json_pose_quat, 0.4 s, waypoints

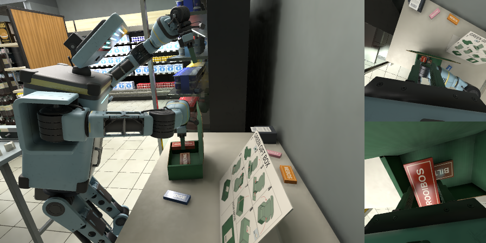R 482 71 97, 0 0 -100, -19 -98 0, 56. L 572 82 535, 25 -4 -97, -16 -99 0, 25. Base. Camera 338 -903 604, 14 93 -35, 98 -18 -7
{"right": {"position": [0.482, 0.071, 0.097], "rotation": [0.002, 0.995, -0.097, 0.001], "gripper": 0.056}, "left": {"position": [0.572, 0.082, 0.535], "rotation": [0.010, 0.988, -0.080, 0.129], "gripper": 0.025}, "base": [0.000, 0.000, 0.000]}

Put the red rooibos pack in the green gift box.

{"right": {"position": [0.495, 0.070, 0.042], "rotation": [0.001, 0.995, -0.097, 0.002], "gripper": 0.046}, "left": {"position": [0.573, 0.082, 0.535]}}
